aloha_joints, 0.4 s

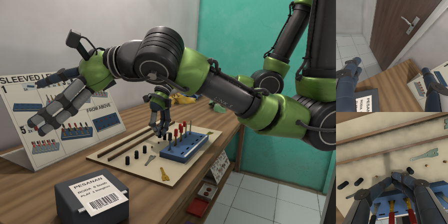R joints -23 12 90 34 -80 121, 515 26 60, 1 0 -100, -14 -99 0, 0, tips 0 -8 146, 12 9 146, -12 11 147. L joints 36 -12 128 46 -48 85, 509 475 260, 65 57 -50, 75 -58 32, 126, tips 0 75 145, 12 -74 147, -12 -74 147. Torso joints 647. Base. Camera 109 739 364, 44 -86 -27, -88 -47 4
[0.633, -0.209, 2.235, 0.796, -0.841, 1.478, 1.00, 0.000, 0.075, 0.145, 0.012, -0.074, 0.147, -0.012, -0.074, 0.147, -0.395, 0.206, 1.574, 0.594, -1.402, 2.115, 0.00, 0.000, -0.008, 0.146, 0.012, 0.009, 0.146, -0.012, 0.011, 0.147, 0.647, 0.000, 0.000, 0.000]

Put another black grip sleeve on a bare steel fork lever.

[0.633, -0.209, 2.235, 0.796, -0.841, 1.478, 1.00, 0.000, 0.075, 0.145, 0.012, -0.074, 0.147, -0.012, -0.074, 0.147, -0.341, 0.125, 1.951, 0.615, -1.681, 2.246, 0.00, 0.000, -0.002, 0.144, 0.012, 0.007, 0.145, -0.012, 0.004, 0.144, 0.647, 0.000, 0.000, 0.000]
